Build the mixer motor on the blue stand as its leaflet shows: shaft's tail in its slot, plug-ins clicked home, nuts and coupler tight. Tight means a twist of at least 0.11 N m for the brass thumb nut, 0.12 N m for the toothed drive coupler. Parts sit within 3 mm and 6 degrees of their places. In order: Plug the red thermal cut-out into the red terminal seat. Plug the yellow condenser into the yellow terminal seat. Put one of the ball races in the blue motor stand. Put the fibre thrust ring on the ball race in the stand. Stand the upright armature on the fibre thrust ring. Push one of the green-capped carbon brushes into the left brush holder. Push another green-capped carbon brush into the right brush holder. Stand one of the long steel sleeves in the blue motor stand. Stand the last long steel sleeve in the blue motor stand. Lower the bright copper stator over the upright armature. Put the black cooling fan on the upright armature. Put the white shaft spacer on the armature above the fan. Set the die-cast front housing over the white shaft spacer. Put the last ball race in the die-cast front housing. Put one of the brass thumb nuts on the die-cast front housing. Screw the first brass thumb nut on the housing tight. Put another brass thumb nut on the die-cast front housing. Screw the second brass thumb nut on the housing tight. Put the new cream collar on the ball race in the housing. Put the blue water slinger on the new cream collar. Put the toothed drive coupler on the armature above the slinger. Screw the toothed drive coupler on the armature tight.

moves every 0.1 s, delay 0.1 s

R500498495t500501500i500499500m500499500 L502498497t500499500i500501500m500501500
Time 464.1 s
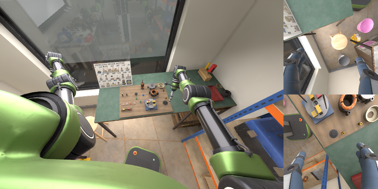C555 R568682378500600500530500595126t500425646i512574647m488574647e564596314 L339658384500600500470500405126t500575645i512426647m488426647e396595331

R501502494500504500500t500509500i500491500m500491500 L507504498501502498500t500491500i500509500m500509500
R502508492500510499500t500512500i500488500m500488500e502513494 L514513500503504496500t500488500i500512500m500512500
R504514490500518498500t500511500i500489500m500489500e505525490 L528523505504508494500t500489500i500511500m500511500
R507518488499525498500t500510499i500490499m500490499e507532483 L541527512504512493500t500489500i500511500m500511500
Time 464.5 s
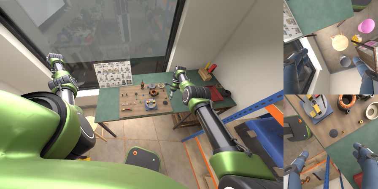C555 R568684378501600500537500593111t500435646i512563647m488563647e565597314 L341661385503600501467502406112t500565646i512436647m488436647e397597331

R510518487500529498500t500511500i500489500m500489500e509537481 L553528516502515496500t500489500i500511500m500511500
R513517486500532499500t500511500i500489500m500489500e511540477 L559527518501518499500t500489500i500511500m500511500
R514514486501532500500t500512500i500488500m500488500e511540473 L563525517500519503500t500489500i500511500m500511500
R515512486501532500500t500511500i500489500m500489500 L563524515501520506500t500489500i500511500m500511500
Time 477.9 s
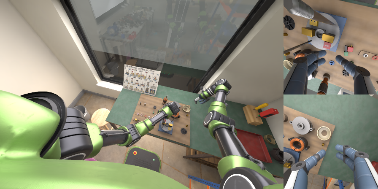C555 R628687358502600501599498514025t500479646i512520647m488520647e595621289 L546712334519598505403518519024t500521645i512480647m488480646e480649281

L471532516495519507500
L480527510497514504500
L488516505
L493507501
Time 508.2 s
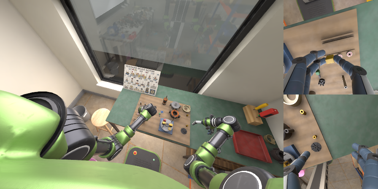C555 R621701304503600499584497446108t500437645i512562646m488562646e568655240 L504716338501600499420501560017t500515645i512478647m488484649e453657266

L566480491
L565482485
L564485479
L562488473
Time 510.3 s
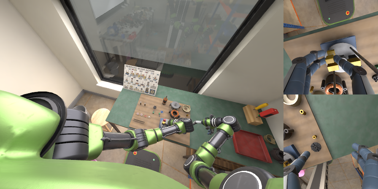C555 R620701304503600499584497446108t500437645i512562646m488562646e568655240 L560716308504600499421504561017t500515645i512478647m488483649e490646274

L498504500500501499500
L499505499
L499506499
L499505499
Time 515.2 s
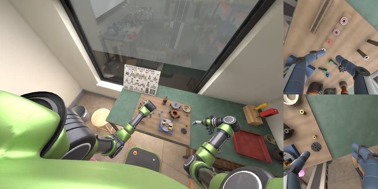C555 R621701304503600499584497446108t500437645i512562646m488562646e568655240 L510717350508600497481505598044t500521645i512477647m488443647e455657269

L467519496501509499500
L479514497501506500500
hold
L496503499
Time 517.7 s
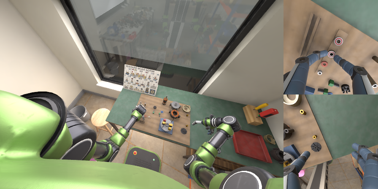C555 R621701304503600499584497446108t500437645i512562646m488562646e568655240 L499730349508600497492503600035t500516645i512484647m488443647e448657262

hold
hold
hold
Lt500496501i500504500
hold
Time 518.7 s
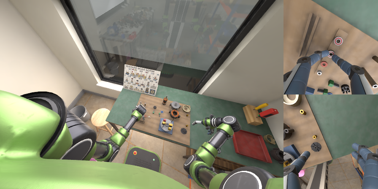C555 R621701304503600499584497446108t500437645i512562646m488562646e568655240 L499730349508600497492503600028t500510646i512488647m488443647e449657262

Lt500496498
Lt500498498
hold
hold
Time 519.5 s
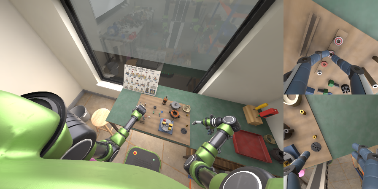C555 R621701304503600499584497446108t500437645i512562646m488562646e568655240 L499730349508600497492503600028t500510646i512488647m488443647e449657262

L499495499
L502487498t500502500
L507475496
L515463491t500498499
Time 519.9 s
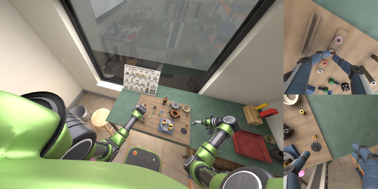C555 R621701304503600499584497446108t500437645i512562646m488562646e568655240 L499728349508600497492503600029t500513647i512491646m488443647e448657262

L524454486500501499500
L532449483
L536447481
L539448480499502500500
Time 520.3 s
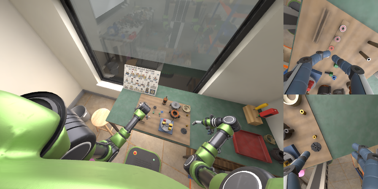C555 R621701304503600499584497446108t500437645i512562646m488562646e568655240 L508712344509600498493503600027t500511646i512491646m488443647e448657262

L541450479
L543452479499502500500
L544454477
L546456476500502500500
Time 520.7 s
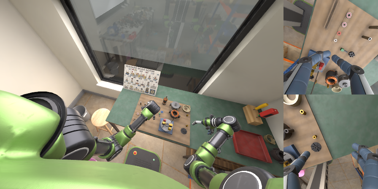C555 R621701304503600499584497446108t500437645i512562646m488562646e568655240 L522695337509600497495503600027t500511646i512491646m488443647e453657265

L548460475
L552468473
L555478472499501500500
L553496473499502499500
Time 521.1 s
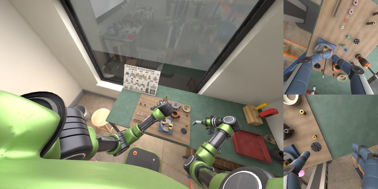C555 R621701304503600499584497446108t500437645i512562646m488562646e568655240 L540683328508600498496503600027t500511646i512491646m488443647e463656271

L548518475
L537538480
L525551486500501500500
L513555492
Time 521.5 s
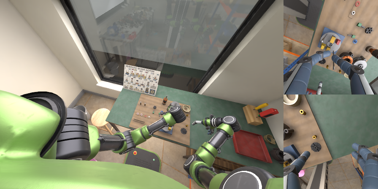C555 R621701304503600499584497446108t500437645i512562646m488562646e568655240 L555689320508600497498503600027t500511646i512491646m488443647e473653272

L506551496500502499500
L502542498
L500534499
L499527499
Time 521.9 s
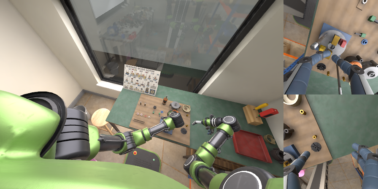C555 R621701304503600499584497446108t500437645i512562646m488562646e568655240 L559706319508600497499503600027t500511646i512491646m488443647e474653271

L498520499
L498514499
L498510500
L498506500
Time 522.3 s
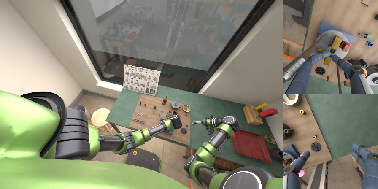C555 R621701304503600499584497446108t500437645i512562646m488562646e568655240 L558713319509600497500503600027t500511646i512491646m488443647e473653271

hold
hold
L499500499
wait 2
L499496499
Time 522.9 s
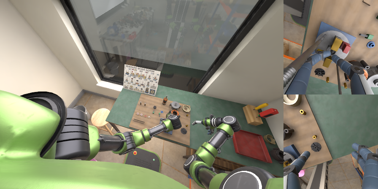C555 R621701304503600499584497446108t500437645i512562646m488562646e568655240 L558715319509600497500503600027t500511646i512491646m488443647e473653271

L500494499
L500494499
hold
hold
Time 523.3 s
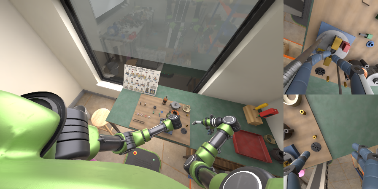C555 R621701304503600499584497446108t500437645i512562646m488562646e568655240 L559713319509600497500503600027t500511646i512491646m488443647e473653271

hold
L500500499
L501501499
L501503499
L500504499
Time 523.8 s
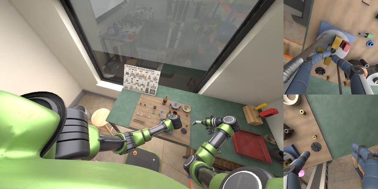C555 R621701304503600499584497446108t500437645i512562646m488562646e568655240 L559713319509600497500503600027t500511646i512491646m488443647e474653271

L499504499
L499503500500500500500
hold
hold
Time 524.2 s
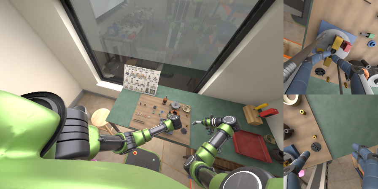C555 R621701304503600499584497446108t500437645i512562646m488562646e568655240 L559715319509600497500503600027t500511646i512491646m488443647e474653271

hold
L496489506
L492480516500499500500
L483476532
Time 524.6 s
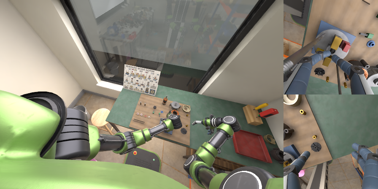C555 R621701304503600499584497446108t500437645i512562646m488562646e568655240 L559714320509600497499503600027t500511646i512491646m488443647e474653272

L473480545500498500500
L463488552500498500500
L455496551500498500500
L448503546500498500500
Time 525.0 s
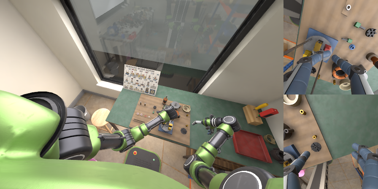C555 R621701304503600499584497446108t500437645i512562646m488562646e568655240 L550708335509600496497504600027t500511646i512491646m488443647e472653275

L443507539501498500500
L438511531501498500500
L435514522501498500500
L433517514501498500500
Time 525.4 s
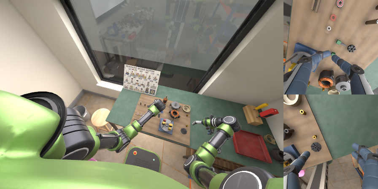C555 R621701304503600499584497446108t500437645i512562646m488562646e568655240 L531710349509600496495504600027t500511646i512491646m488443647e464655275

L434519506501498500500
L437521499500498501500
L443521493500498501500
L456520491
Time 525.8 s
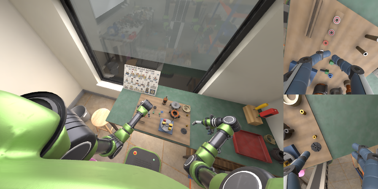C555 R621701304503600499584497446108t500437645i512562646m488562646e568655240 L509717351509600497493504600027t500511646i512491646m488443647e454657268

L469518491
L483512494
hold
hold
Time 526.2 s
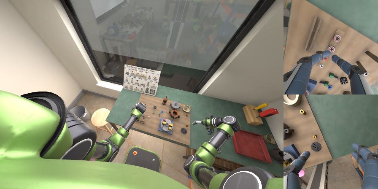C555 R621701304503600499584497446108t500437645i512562646m488562646e569655240 L499723349509600497492504600027t500511646i512491646m488443647e448657262

hold
hold
Lt500505500i500492501
hold
Li500494500
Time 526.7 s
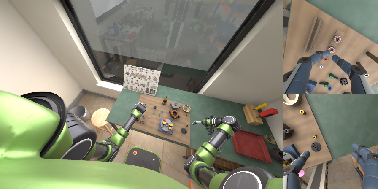C555 R621701304503600499584497446108t500437645i512562646m488562646e568655240 L498723349508600497492504600031t500513646i512488647m488443647e448657261

hold
hold
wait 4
L500506500
L500511500
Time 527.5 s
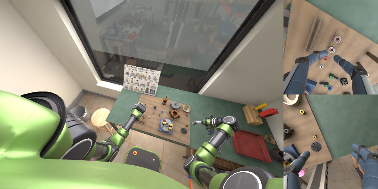C555 R621701304503600499584497446108t500437645i512562646m488562646e568655240 L498723349508600497492504600035t500516646i512484646m488443647e448657261

L500515499
L500515499
L499512499
L499509500
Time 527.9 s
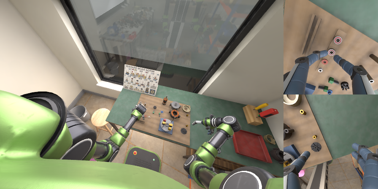C555 R621701304503600499584497446108t500437645i512562646m488562646e568655240 L499728349508600497492504600035t500516646i512484646m488443647e448657262

L499506499
L499504499
hold
hold
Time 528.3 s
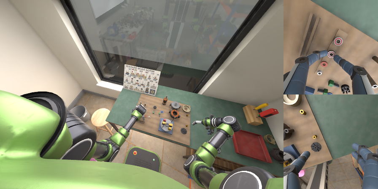C555 R621701304503600499584497446108t500437645i512562646m488562646e568655240 L499730349508600497492504600035t500516646i512484646m488443647e449657262

hold
Lt500495500i500503501
hold
Li500504500
Li500505499
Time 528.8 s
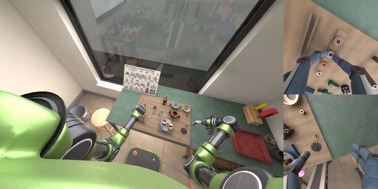C555 R621701304503600499584497446108t500437645i512562646m488562646e568655240 L499731349508600497492504600030t500512646i512486647m488443647e449657262

Lt500498499i500506498
Lt500497499i500506498
Li500506498
Lt500497499i500506498
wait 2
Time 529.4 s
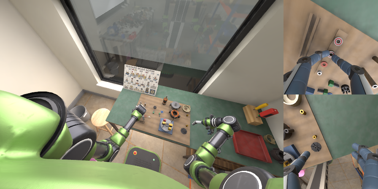C555 R621701304503600499584497446108t500437645i512562646m488562646e568655240 L499730349508600497492504600028t500511646i512489647m488443647e449657262

L500497500
L500491499
L505480497
L511469493
L521458488
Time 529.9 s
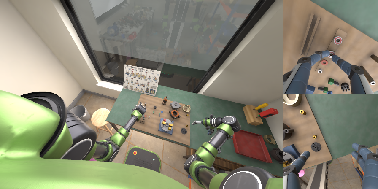C555 R621701304503600499584497446108t500437645i512562646m488562646e568655240 L499728349508600497492504600028t500511646i512489647m488443647e448657262

L528451485500501500500
L534448482
L538448481500502500500
L540449479
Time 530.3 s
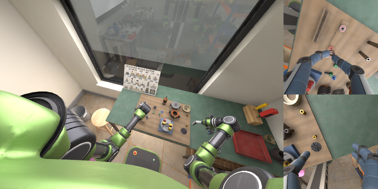C555 R621701304503600499584497446108t500437645i512562646m488562646e568655240 L508712345508600498493503600028t500511646i512489647m488443647e449657262

L542450479499502499500
L543453477
L545455477499502499500
L547459475
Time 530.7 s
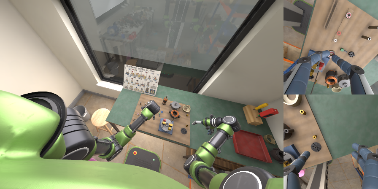C555 R621701304503600499584497446108t500437645i512562646m488562646e568655240 L522695337509600497495503600028t500511646i512489647m488443647e454657266

L550463474500502500500
L553473472
L555485472
L551507474499501500500
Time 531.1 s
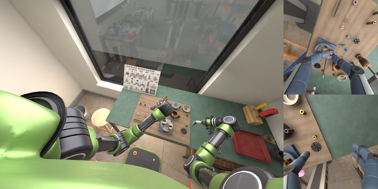C555 R621701304503600499584497446108t500437645i512562646m488562646e568655240 L540682329509600498497503600028t500511646i512489647m488443647e465655271

L544528477499502500500
L531546483
L519555489
L509553494500501499500
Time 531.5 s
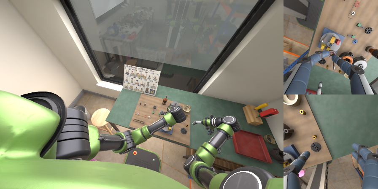C555 R620701304503600499584497446108t500437645i512562646m488562646e568655240 L555689320508600497498503600028t500511646i512489647m488443647e474653272

L503547497
L500538499
L499531499
L498523500
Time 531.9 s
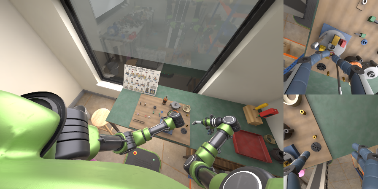C555 R621701304503600499584497446108t500437645i512562646m488562646e568655240 L559706319508600497499504600028t500511646i512489647m488443647e474653271

L498517499
L498512500
L499508500
L498505500
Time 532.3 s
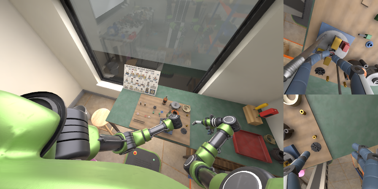C555 R621701304503600499584497446108t500437645i512562646m488562646e568655240 L558713319508600497499504600028t500511646i512489647m488443647e474653271

hold
hold
L499499499
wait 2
L499502499
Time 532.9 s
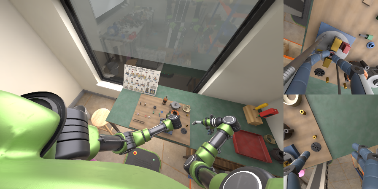C555 R621701304503600499584497446108t500437645i512562646m488562646e568655240 L558715319508600497499504600028t500511646i512489647m488443647e474653271

L498505499500501500500
L498506499
L498506499
L499505500
